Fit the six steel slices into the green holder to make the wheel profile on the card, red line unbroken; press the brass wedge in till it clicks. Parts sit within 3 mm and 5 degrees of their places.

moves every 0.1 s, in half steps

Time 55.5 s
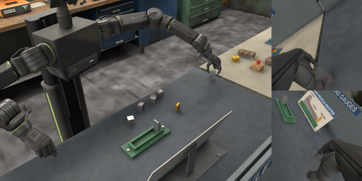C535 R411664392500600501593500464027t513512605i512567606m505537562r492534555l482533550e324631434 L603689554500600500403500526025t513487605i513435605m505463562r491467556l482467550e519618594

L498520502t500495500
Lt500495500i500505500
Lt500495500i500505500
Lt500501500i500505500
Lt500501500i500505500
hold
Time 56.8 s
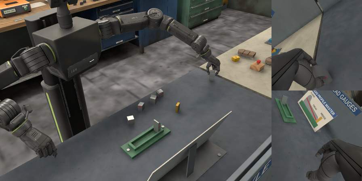C535 R411664392500600501593500464027t513512605i512567606m505537562r492534555l482533550e324631434 L602689552500600500404500527015t512481604i513444605m505463557r492467552l483467547e519619594

L447464443500510500500t501485497i502514496r500500498l500500498
L431460423500512500500t501483496i502516495m500500498r500500498l500500498
L418460410500514500500i503517495m500500498r500500498
L413462403500516500500m500500498r500499498l500499498
L410466400500516500500m500499498
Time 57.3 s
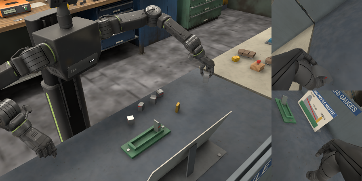C535 R411664392500600501593500464027t513512605i512567606m505537562r492534555l482533550e324631434 L587682535500600500407500536015t512481604i514444605m505463554r492466549l482467544e517615598

L410468400500518502500
L408468397500518502500
L408468397500518502500t502483496r500499499l500499500e513484468
L408470399500516500500e515480462
L410470400498516500500e516480454
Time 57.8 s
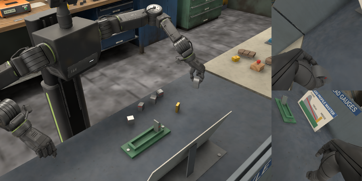C535 R411664392500600501593500464027t513512605i512567606m505537562r492534555l482533550e324631434 L568676514500600501412500547015t512481604i514444605m505462553r492465547l482465543e519613594

L410470400498516500500e518482447
L410468400500516502500e517478440
L409470402500518502500t503483496r499499499e517480434
L409470402500518502500e516480430
L409470402500518500500e513480423
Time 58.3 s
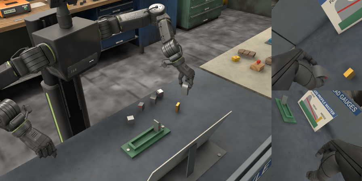C535 R411664392500600501593500464027t513512605i512567606m505537562r492534555l482533550e324631434 L550670493500600500418500557015t513481605i514444605m505462553r491464547l482465543e522608581

L410468400500516500500e511478416
L409470402500516500500e506476409
L411468402498516502500e502478408
L411470402498516502500e497478405
L411470402498516502500e493482404
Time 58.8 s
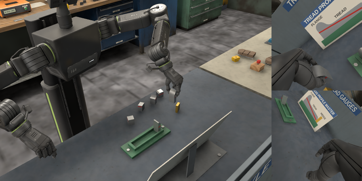C535 R411664392500600501593500464027t513512605i512567606m505537562r492534555l482533550e324631434 L531664471500600500425500566015t513481605i514444605m505462553r491464547l482465543e524604563

L409472402500518500500e486484397
L409476402500518500500e480486395
L409486402500516500500e476492396
L411502402498516500500e471504393
L424530417498514502500e473520408
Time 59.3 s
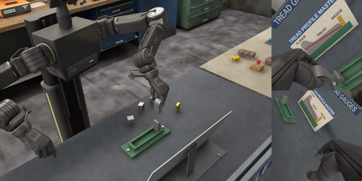C535 R411665392500600501593500464027t513512605i512567606m505537562r492534555l482533550e324631434 L512662450500600501434499575015t513481605i514444605m505462553r491464547l482465543e520601541

L445564443498510502500e481538430
L470584471e490548455
R501498504 L488588491e496550472
L496576499498502500500
L497558503
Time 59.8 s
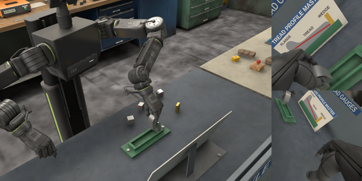C535 R411665392500600501593500464027t513512605i512567606m505537562r492534555l482533550e324631434 L507678444499600500437499577015t513481605i514444605m505462553r491464547l482465543e517610531

L499536504
L499518504
hold
hold
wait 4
L501496504
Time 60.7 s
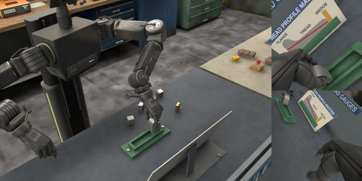C535 R411665392500600501593500464027t513512605i512567606m505537562r492534555l482533550e324631434 L507682444500600500437500578015t513481605i514444605m505462553r491464547l482465543e517613530

hold
hold
hold
L508500508
L515504514500498498500
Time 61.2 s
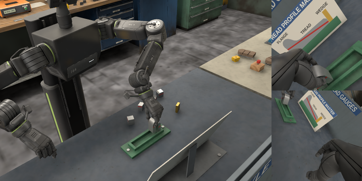C535 R411665392500600501593500464027t513512605i512567606m505537562r492534555l482533550e324631434 L508682445500600500437500577015t513481605i514444605m505462553r491464547l482465543e517613531

L517514514
L510520510
L506520508
L505516505
L505512505
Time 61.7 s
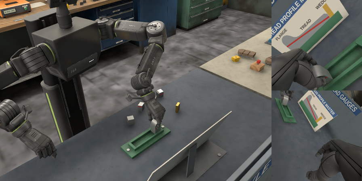C535 R411665392500600501593500464027t513512605i512567606m505537562r492534555l482533550e324631434 L510686446500600500436500577015t513481605i514444605m505462553r491464547l482465543e518615532

L503508507
L501506506
L501506504
hold
hold
hold
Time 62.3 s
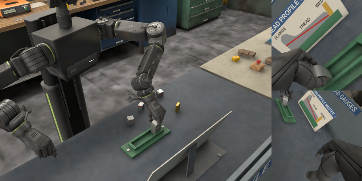C535 R411665392500600501593500464027t513512605i512567606m505537562r492534555l482533550e324631434 L510688447500600500436500577015t513481605i514444605m505462553r491464547l482465543e518616532

Lt500491498i500508498
Lt499500500i500501500
L502496502t500501500i500499500
L501494504t500501500i500498500
L499484504t500502500i500498500
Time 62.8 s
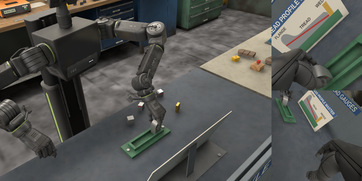C535 R411665392500600501593500464027t513512605i512567606m505537562r492534555l482533550e324631434 L510687447500600500436500577019t513483605i513441606m505462553r491464547l482465543e518616532

L499472504498500502500t500502500i500498500e500478502
L500452502t500506500i500493500m500501504r500500502l500500501
L500436508t500504500m500500505r500501503l501502503
L501426533500494500500t499503500i499495500m500500505r500501506l500502504
L501428562500488500500m500500505r500501505l500501502
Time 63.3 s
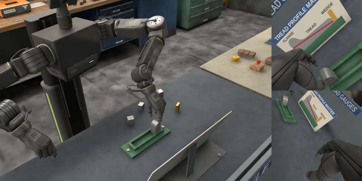C535 R411665392500600501593500464027t513512605i512567606m505537562r492534555l482533550e324632433 L510676449500600499435501576027t513488605i513434606m505463558r491466552l482467547e519610535

L503450595500480500500m500501504r500500503l500500501
L506478618500476500500m500501503r500500502l501500501e522476587
L506504628502474500500
L507518633502474500500m500500501l500500501
L505526632502474500500t500499500r500500501l500500501
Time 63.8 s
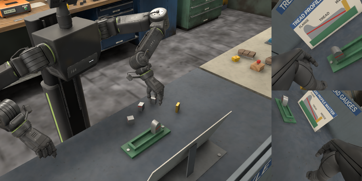C535 R411665392500600501593500464027t513512605i512567606m505537562r492534555l482533550e324631434 L512673473500600499423501564027t513489605i513434606m505464562r491466554l482467548e523606553

L505530632502472500500l500500501e508504592
L505534632502472500500l501500501e501496586
L504536630502472500500l501500501e497502585
L504536618502476500500r500501501e495516585
L504538601502480500500l500500501e494526574
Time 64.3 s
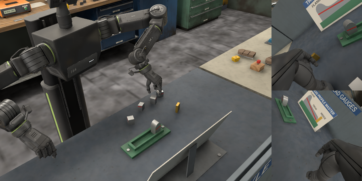C535 R411665392500600501593500464027t513512605i512567606m505537562r492534555l482533550e324631434 L513680499500600499413501548027t513488605i513434606m505464562r491466556l482467549e524607572

L502536574502484500500e496524554
L501530549e496520534
L500520527500494500500e498512516
hold
L499502506
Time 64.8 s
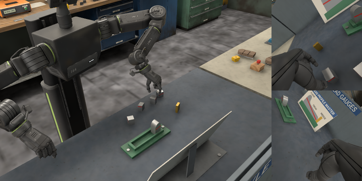C535 R411665392500600501593500464027t513512605i512567606m505537562r492534555l482533550e324631433 L513685507500600499410501543027t513488605i513434606m505464562r491467556l482467550e523611580

hold
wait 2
L497506495
L494516490502502502500
L492526488
L494532490
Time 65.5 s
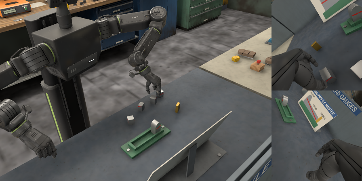C535 R411665392500600501593500464027t513512605i512567606m505537562r492534555l482533550e324631433 L513688506500600500410499543027t513488605i513434606m505464562r491467556l482467550e524612577

L495534495
L498532500t500497500i500503500
L500524502t500495500i500505500
L500516502t500495500i500506500
Lt500495500i500506500
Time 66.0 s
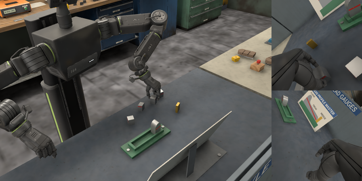C535 R411665392500600501593500464027t513512605i512567606m505537562r492534555l482533550e324631434 L512694505499600500410499544020t513484605i513438606m505464562r491467556l482467550e524616575

Lt500495500i500506500
Lt500495500i500506500
Lt500497499i500504499
Lt500491498i501510497m500500499r500500498l500500499
Lt501485496i502516495m500500497l501500498
Lt502483495i503517495r500500497
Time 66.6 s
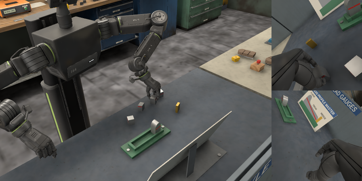C535 R411665392500600501593500464027t513512605i512567606m505537562r492534555l482533550e324631433 L512694505499600500410499544015t513481605i512443605m505463560r491467554l482467549e524616575

Lt502482495i503517495m500500497l501500498
L498494500m500500497r500500498l501500498
L497486493498502498500r500500498l500500498
L495472478498506498500m500500497r500500498l500500498
L491460457498510498500e501472459
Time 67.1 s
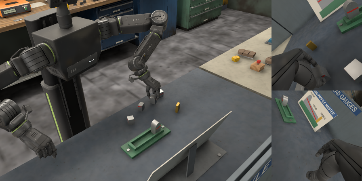C535 R411665392500600501593500464027t513512605i512567606m505537562r492534555l482533550e324631433 L512692503500600500411500545014t513480604i513443605m506463556r492467551l482467546e524615574

L487450431498514500500m500500498r500500498l500499498
L482442406500518500500
L480438389500522500500m500499498r500499498
L478436380500524500500e489460403
L477438376498524500500e485460404
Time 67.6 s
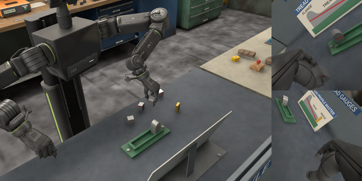C535 R411665392500600501593500464027t513512605i512567606m505537562r492534555l482533550e324631433 L508680481500600500418500557015t513480604i513443605m506462553r492466549l482466544e524608558

L477438376498524500500e480464407
L477440376498524500500r500499499l500499499e475470410
L477442374498524500500e471476411
L477452372498526502500e467484411
L476464370498526502500e463496408
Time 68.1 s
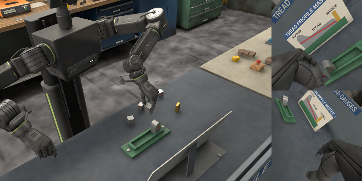C535 R411665392500600501593500464027t513512605i512567606m505537562r492534555l482533550e324631434 L503669454500600500430500571015t513480604i513443605m506462553r492465548l482465543e519601539

L479496385498524500500e466516414
L484540415498518500500r500499499e473538428
L491572449e483552449
L497584479e491556467
L501578496498502500500e495550478
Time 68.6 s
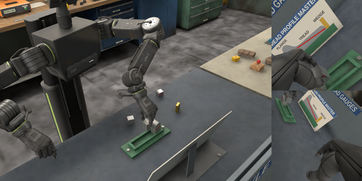C535 R411665392500600501593500464027t513512605i512567606m505537562r492534555l482533550e324631434 L501679439500600500437500578015t513480604i513443605m506462553r492464547l482465543e513608525

L502562502
L501540504
hold
hold
hold
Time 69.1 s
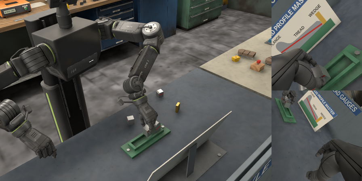C535 R411665392500600501593500464027t513512605i512567606m505537562r492534555l482533550e324631434 L501686439500600500437500578015t513480604i513443605m506462553r492464547l482465543e513613523

hold
L505500505
L508504508498500498500
L508512508
L505518507
L503520507
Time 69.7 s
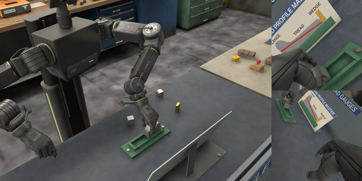C535 R411665392500600501593500464027t513512605i512567606m505537562r492534555l482533550e324631434 L502688440501600499437501578015t513480604i513443605m506462553r492464547l482465543e514614524

L505516505
L505512505
L505508507
L503506505
L501506504
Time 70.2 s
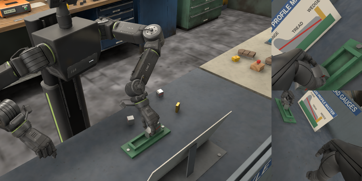C535 R411665392500600501593500464027t513512605i512567606m505537562r492534555l482533550e324631434 L503691441501600499437501578015t513480604i513443605m506462553r492464547l482465543e514616524

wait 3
L500500502t500492498i501509498
L500496502498500498500t500500501i500501500
Lt500501500i500499500
L500492502t500501500i500498500
L500484502500500500500t500501500i500498500
